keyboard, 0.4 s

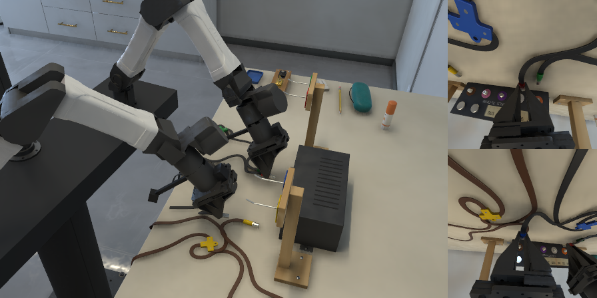R -2 722 658, 61 79 -5, 11 -2 99, 10. L 121 735 813, 49 81 -32, 26 21 94, 10. Camera 761, 1 63 78, 100 -2 0

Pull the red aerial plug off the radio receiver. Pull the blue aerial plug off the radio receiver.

R> a28 f24 s12 k5 q3 l1 z13 L> a3 f9 w4 q1 l1 z13
